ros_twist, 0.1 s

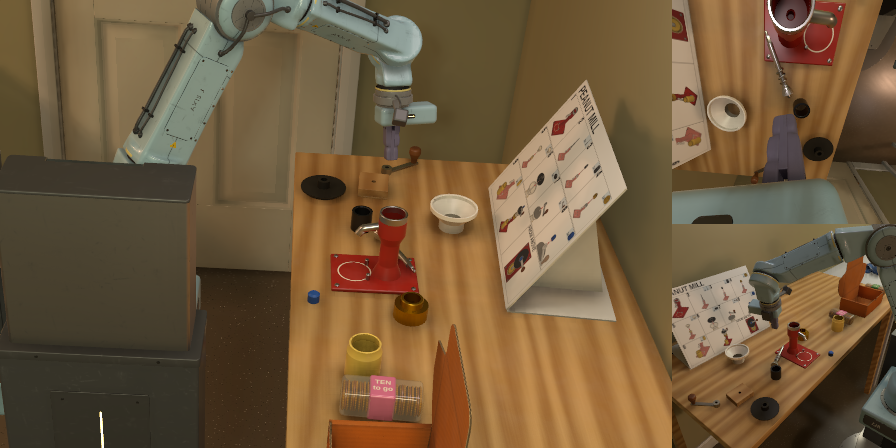R 249 -441 190, -24 -6 -97, -28 96 1, 0. Camera -1380 -253 1064, 84 -5 -53, -1 -100 7

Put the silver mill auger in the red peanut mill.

twist: {linear: {x: -0.018, y: -0.021, z: -0.074}, angular: {x: -0.05, y: -0.16, z: -1.44}}
gripper: {position: 0.000}
